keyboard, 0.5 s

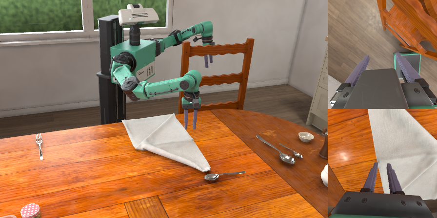R 148 720 1275, 3 100 -5, -100 3 -4, 26. L 310 635 1946, 17 99 -3, -41 5 -91, 80. Camera 1552, 2 45 90, 100 -4 0

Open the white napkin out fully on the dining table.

R> a36 f7 w129 i1 e12 j1
